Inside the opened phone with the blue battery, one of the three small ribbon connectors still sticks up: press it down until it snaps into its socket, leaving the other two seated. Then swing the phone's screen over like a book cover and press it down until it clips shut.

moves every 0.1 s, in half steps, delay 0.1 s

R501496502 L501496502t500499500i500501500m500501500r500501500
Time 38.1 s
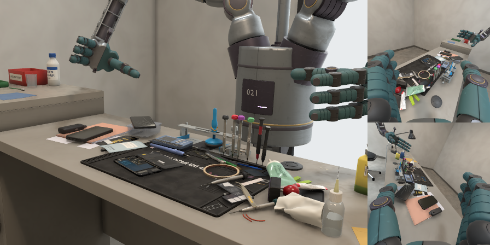C513 R431521594536507407415461465202t500381732i537616735m500616735r463616735e453421704 L577523462401507512511489599202t500620732i537383734m500383734r463383734e682424512

L490496499498502497500t500494500i500506500m500506500r500506500
L473494499493502493500t500488500i500512500m500512500r500512500
L446490498486506486500t500488500i500512500m500512500r500512500
L421486498478508478500t500490500i500511500m500511500r500511500
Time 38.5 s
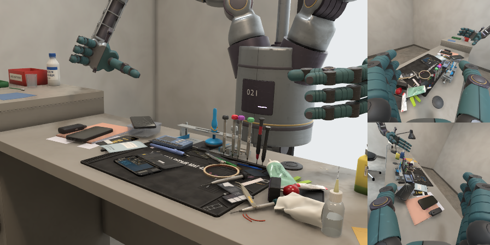C513 R431521594536507407415461465202t500381732i537616735m500616735r463616735e453421704 L573523462401510513512491599191t500611732i537392735m500392735r463392735e681423511

L407484495473508475500t500493500i500511500m500511500r500511500
L404486497474508472500t500494500i500511500m500511500r500511500
L406490500474508472500t500494500i500511500m500511500r500511500
L405490502475508473500t500493500i500511500m500511500r500511500
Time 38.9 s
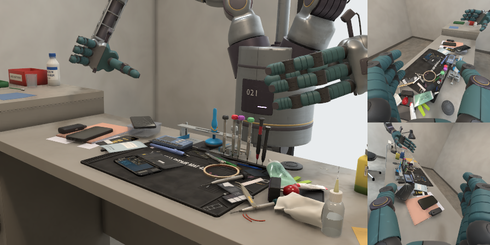C513 R431521594536507407415461465202t500381732i537616735m500616735r463616735e453421704 L555522461405528516518505598168t500602732i537406735m500406735r463406735e670413512

L405494502473508475500t500492500i500511500m500511500r500511500
L403494500472508473500t500492499i500511500m500511500r500511500
L403496503472508473500t500491499i500512500m500512500r500512500
L401498504474506472500t500491499i500510500m500510500r500510500
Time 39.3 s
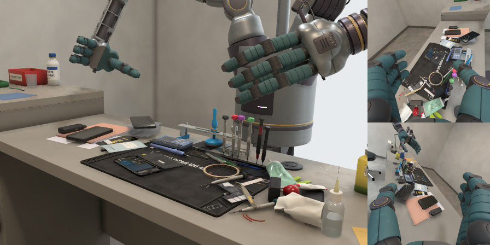C513 R431521594535507407415461465202t500381732i537616735m500616735r463616735e453421704 L535523461413547516527519594146t500593732i537419735m500419735r463419735e655403514

L402502505474506472500t500490500i500505500m500505500r500505500
L402502505473506475500t500490500i500503500m500503500r500503500
L402506508473506475500t500489500
L403512510472506473500t500499500i500503500m500503500r500503500
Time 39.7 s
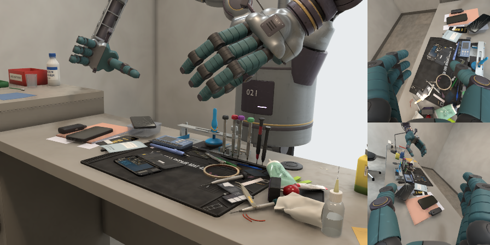C513 R431521594535507407415461465202t500381732i537616735m500616735r463616735e453421704 L515525462423563511537529588128t500583732i537426735m500426735r463426735e639396517

L401516511472508473500t500493500i500506500m500505500r500505500
L403520510472508473500t500497500i500500499m500500499r500500499
L404526512472506473500t500494500i500501500m500501500r500501500
L405530513470506474500t500498500i500497500m500497500r500497500
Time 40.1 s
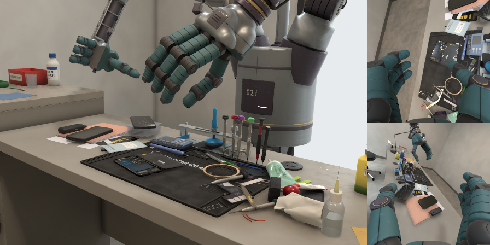C513 R431521594535507407415461465202t500381732i537616735m500616735r463616735e454420704 L498529463435576505547536580119t500577732i537430735m500430735r463430735e617392522

R503496501 L409536515470506474500e348506561
L414542515470508474500e342516570
L416548515472508473500
L422554516472506473500
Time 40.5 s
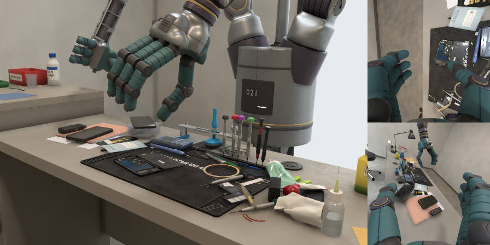C513 R431522594535507407415461465202t500381732i537616735m500616735r463616735e454420704 L478538465451587492560541569120t500576732i537428735m500427735r463427735e589393532

L432556517473506477500
L445556515474506479500
L463546510479504483500
L475536510484502487500
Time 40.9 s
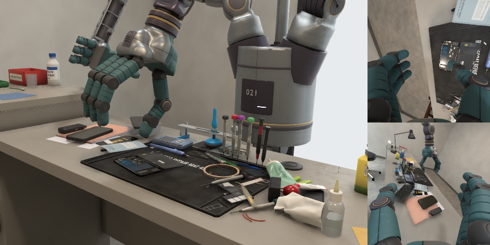C513 R431522594535507407415461465202t500381732i537616735m500616735r463616735e454420704 L464549468464591481570540559120t500576732i537428735m500427735r463427735e563401546

L491522504488500493500
L499510503
L506502501
hold
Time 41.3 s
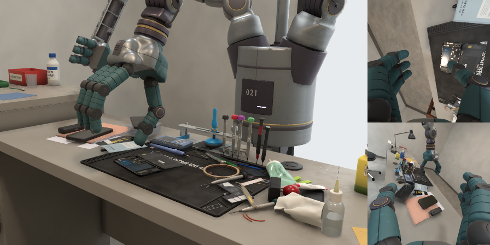C513 R431522594536507407415461465202t500381732i537616735m500616735r463616735e454420704 L462554469468591475572541556120t500576732i537428735m500427735r463427735e553406554

L503498501
hold
hold
L506496501
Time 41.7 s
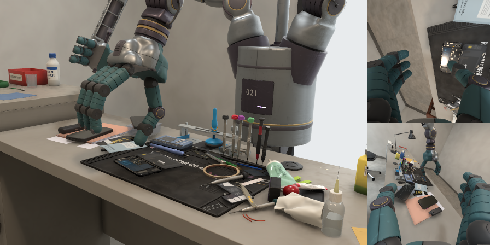C513 R431522594536507407415461465202t500381732i537616735m500616735r463616735e453420704 L462554469468591475572541556120t500576732i537428735m500427735r463427735e553406554

L507494500
hold
hold
hold
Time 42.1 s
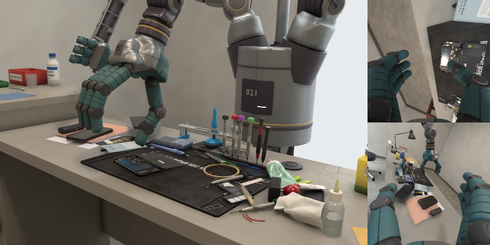C513 R431522594536507407415461465202t500381732i537616735m500616735r463616735e453420704 L462554469468591475572541556120t500576732i537428735m500427735r463427735e554406554

L503498501
L501506504
L498514508
L497526509
L496530508
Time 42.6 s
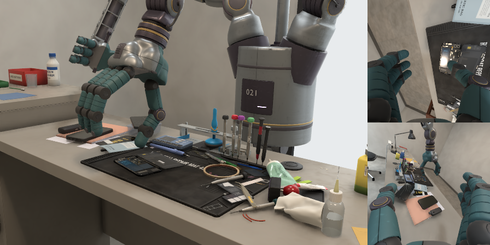C513 R431522594536507407415461465202t500381732i537616735m500616735r463616735e454420704 L462556470468591475572541556120t500576732i537428735m500427735r463427735e553407554

L499530506
L502524503
L503514501
L503512501
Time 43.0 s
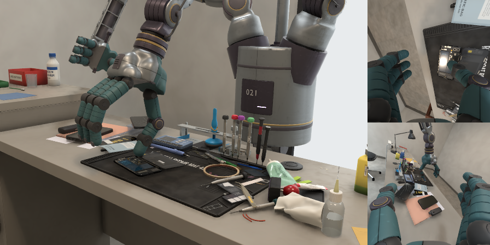C513 R431522594536507407415461465202t500381732i537616735m500616735r463616735e454420704 L461562470468591475572541556120t500576732i537428735m500427735r463427735e551411553

L503510501
L504512499
L503512501
L503514501
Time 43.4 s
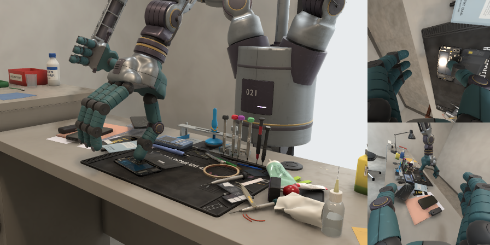C513 R431522594536507407415461465202t500381732i537616735m500616735r463616735e454420704 L461565470468591475572541556120t500575732i537428735m500427735r463427735e551413552

hold
hold
Lt500503500
hold
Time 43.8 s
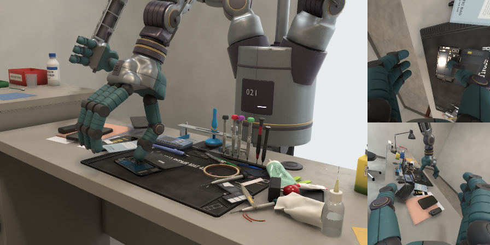C513 R431522594536507407415461465202t500381732i537616735m500616735r463616735e453420704 L461566471469592476573539556118t500573732i537428735m500427735r463427735e550414552

hold
L507492503t500504501
L513476505498500501500
L533462514
L552456523500500500500t500501500
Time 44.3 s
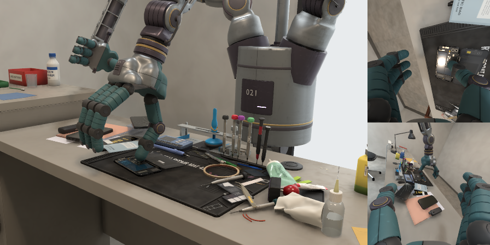C513 R431522594536507407415461465202t500381732i537616735m500616735r463616735e453420704 L462565471469592476573539556121t500576732i537428735m500427735r463427735e551412553

L569470531503500498500t500499500
L572486531t500498500
L565506529504500495500
L554516526504500495500
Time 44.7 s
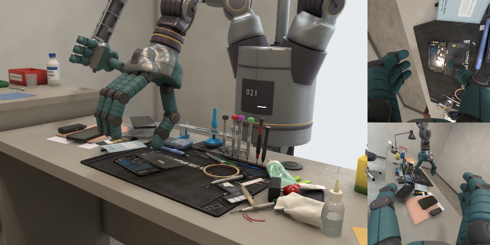C513 R431521594536506407415461465202t500381732i537616735m500616735r463616735e453420704 L474559476469592476573539556121t500577732i537428735m500427735r463427735e558400554

L538520520
L525518512
L512510504503500498500
hold
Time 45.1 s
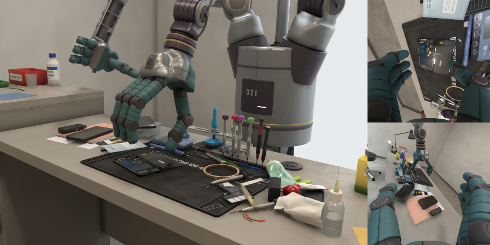C513 R431522594536507407415461465202t500381732i537616735m500616735r463616735e453421704 L481562480470593477574537557121t500576732i537428735m500427735r463427735e561397552

hold
L503496501
hold
hold
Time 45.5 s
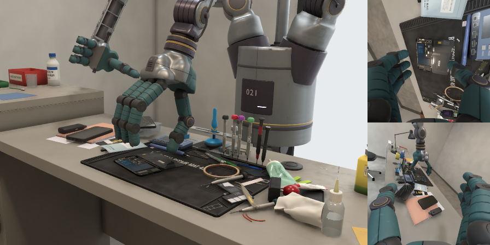C513 R431522594536507407415461465202t500381732i537616735m500616735r463616735e453420704 L482564481472593478574536557121t500576732i537428735m500427735r463427735e561398552

hold
L501496502
hold
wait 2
L502504499
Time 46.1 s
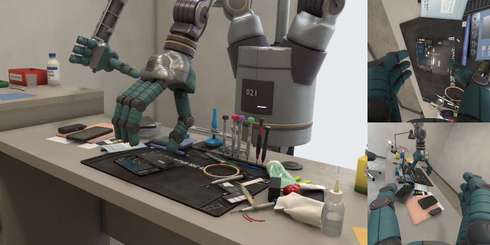C513 R431522594536507407415461465202t500381732i537616735m500616735r463616735e453420704 L482564481472593478574536557121t500576732i537428735m500427735r463427735e560398552

L502514499
L502518499500502500500
L501514497
L498506497
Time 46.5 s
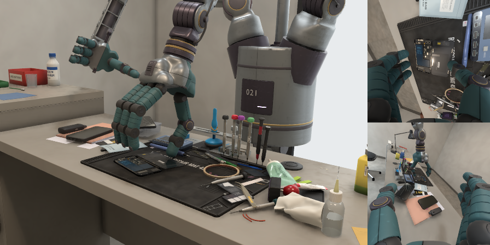C513 R431522594536507407415461465202t500381732i537616735m500616735r463616735e453420704 L482567480472593479575535556121t500576732i537428735m500427735r463427735e560400551

L497502495
L494502494
L494500494t500499500
L493494493
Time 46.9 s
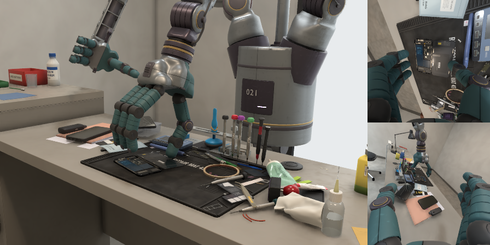C513 R431521594536507407415461465202t500381732i537616735m500616735r463616735e453420704 L481567480473594480575534557122t500577732i537428735m500427735r463427735e559402551

L496486493t500498500
L497476495e493498512
L496466493e493494514
L491462494t500497499e493494512
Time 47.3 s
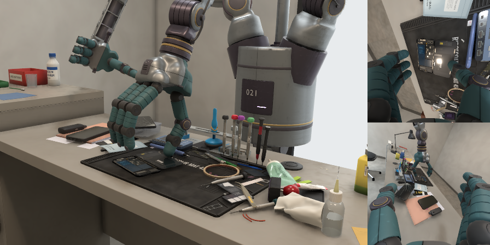C513 R431522594536507407415461465202t500381732i537616735m500616735r463616735e453420704 L480565478472594479575535557121t500577732i537428735m500427735r463427735e558401552

L489462491e496496508
L487464487e493502507
L484466484t500498500e492506506
L480466485e491508504
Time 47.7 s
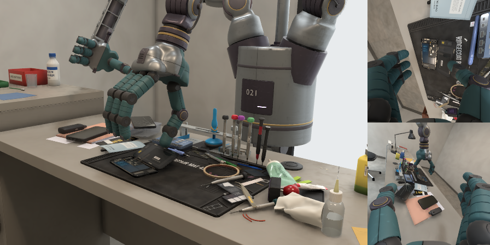C513 R431522594536507407415461465202t500381732i537616735m500616735r463616735e453420704 L477558476472594479575535557120t500576731i537428735m500427735r463427735e558399554

L479470483
L479474483
L479478483t500498501
L479482483
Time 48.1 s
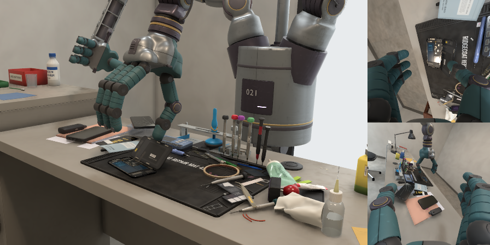C513 R431522594536507407415461465202t500381732i537616735m500616735r463616735e453420704 L473553474472594479575535557120t500575731i537428735m500427735r463427735e557400555

L478482481
L478488481
L480492485
L489496491
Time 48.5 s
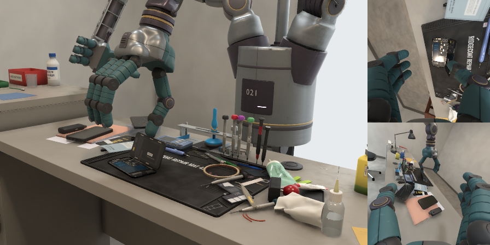C513 R431521594536507407415461465202t500381732i537616735m500616735r463616735e454420704 L468549470473594480575534557120t500575732i537428735m500427735r463427735e555402555

Lt500499500
hold
L503502501
Lt500501500
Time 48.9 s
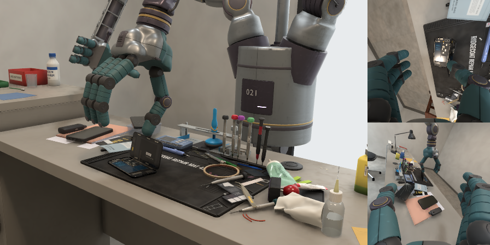C513 R431521594536507407415461465202t500381732i537616735m500616735r463616735e453420704 L467548469473594479575534557118t500574732i537428735m500427735r463427735e555404554

L497500495
L486498486498498504500t500502500
L473498477
L468502474t500502500
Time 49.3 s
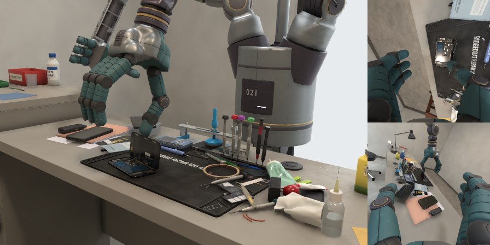C513 R431521594536507407415461465202t500381732i537616735m500616735r463616735e453420704 L465548468472594479575535557119t500574732i537428735m500427735r463427735e554405554

L468508474
L472514476t500502500
L475518478t500503500
L480522482496500505500
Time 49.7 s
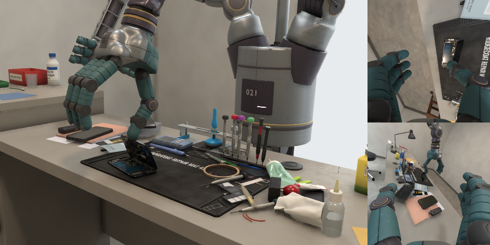C513 R431522594535507407415461465202t500381732i537616735m500616735r463616735e454420704 L457550462473594479574534557118t500574732i537428735m500427735r463427735e551413552

L486524486
L491526490t500504500
L494528492t500505500
L497530495t500506500
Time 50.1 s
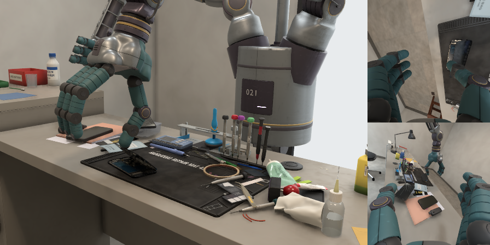C513 R431521594536507407415461465202t500381732i537616735m500616735r463616735e454420704 L453554459472593478574536557118t500573732i537428735m500427735r463427735e549421549

L499524496t500505500
L502522499
L502522499t500502500
L502520499t500498500
